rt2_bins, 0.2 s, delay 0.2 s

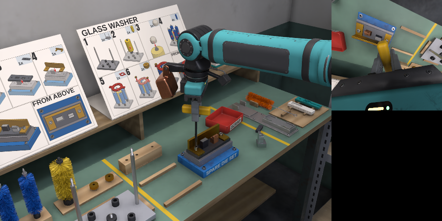R 699 80 195, 0 0 -100, -58 81 0, 19. Camera 18 713 749, 69 -53 -50, -62 -78 -4

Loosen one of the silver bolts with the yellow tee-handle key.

0 128 128 129 128 128 45 255
